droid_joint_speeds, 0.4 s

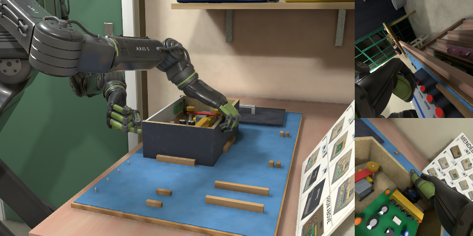R joints 58 55 -74 102 35 -66 69, 538 -283 69, 2 0 -100, 97 -23 2, 0, tips 63 97 78, 23 85 106, 5 84 111, -13 79 105, -32 73 92. L joints 18 -1 -63 97 26 -38 -101, 357 -243 65, 79 -53 -30, 60 76 25, 0, tips 21 -44 81, 18 -48 125, 6 -44 75, -10 -40 66, -22 -39 60. Torso joints 428. Base. Camera 384 -1222 390, 7 95 -29, 100 -7 -1

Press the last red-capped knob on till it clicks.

[-0.02, 0.00, 0.00, 0.03, -0.03, -0.02, 0.03, 1.00, 0.000, 0.000, 0.000, -0.001, -0.008, -0.003, -0.003, 0.000, 0.000, 0.000, 0.000, 0.000, -0.001, -0.003, 0.000, 0.07, -0.01, 0.01, -0.06, 0.06, 0.01, -0.01, 1.00, 0.000, 0.000, 0.000, -0.001, -0.003, 0.001, 0.000, 0.000, 0.000, 0.000, 0.000, 0.000, 0.000, 0.000, 0.000, 0.000, 0.000, 0.000, 0.000]
